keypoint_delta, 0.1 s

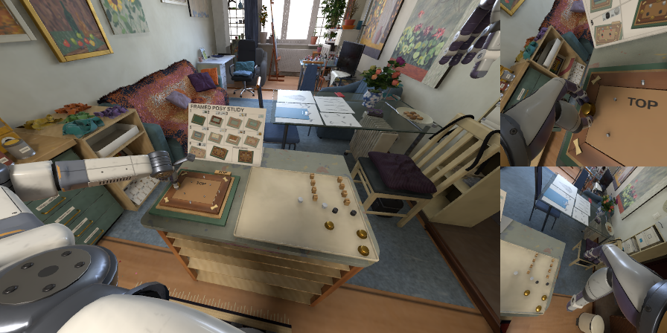R 373 56 339, 0 100 0, 42 0 91, 96, tips 15 -12 123, 21 106 124, 4 106 125, -13 107 122, -28 104 102. L -329 541 503, 1 100 0, 52 0 -85, 30, tips 15 -24 124, 24 -68 126, 7 -70 126, -10 -40 66, -21 -39 59. Base. Head 25 41. Camera 599, 0 66 75, 100 0 0

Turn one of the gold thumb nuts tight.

R500500501 L501501502513500521484500477t500497500i500504500m500503500r500500500l500500500 B500500500
